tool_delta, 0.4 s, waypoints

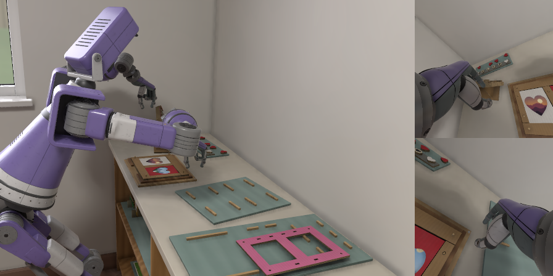R -27 583 1562, -2 100 -2, 94 2 35, 28, tips 15 17 124, 15 76 125, 6 43 74, -10 40 66. L -257 408 1839, 1 100 0, -76 0 -65, 20, tips 15 -22 124, 15 -72 125, 7 -44 74, -10 -40 66. Base. Camera 661, 1 29 96, 100 -4 0

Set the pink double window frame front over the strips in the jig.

R351524503499499500501t500500500i500500500m500500501r500500499 L500500500500500500499t500500500i500500500m500500500r500500499 B500500500
